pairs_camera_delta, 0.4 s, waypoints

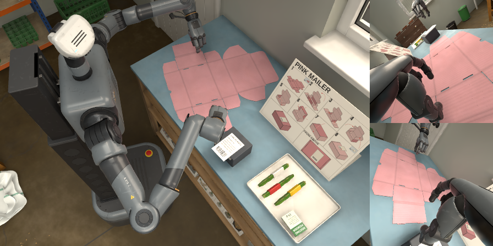R 117 -1 1295, 7 38 92, 26 -90 35, 33, tips 17 12 119, 27 79 117, 6 44 74, -13 41 66. L 60 -377 1624, 14 66 73, -35 -66 67, 33, tips 17 -12 119, 27 -79 117, 6 -44 74, -13 -41 66. Base. Camera 1288, -7 -51 -86

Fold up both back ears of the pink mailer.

R: position x=+23 y=-75 z=+89 rotation rx=+1.8 ry=-8.1 rz=-16.7 grip=+2 thumb thumb_x=+0 thumb_y=-4 thumb_z=-3 index index_x=+0 index_y=+5 index_z=+0 middle middle_x=+0 middle_y=+0 middle_z=+1 ring ring_x=+0 ring_y=+0 ring_z=+1 | L: position x=+13 y=+2 z=+12 rotation rx=+0.0 ry=-0.1 rz=-0.1 grip=+2 thumb thumb_x=+0 thumb_y=+4 thumb_z=-3 index index_x=+0 index_y=-5 index_z=-1 middle middle_x=+0 middle_y=+0 middle_z=+1 ring ring_x=+0 ring_y=+0 ring_z=+1 | base forward=+0 left=+0 turn_left=+0.1
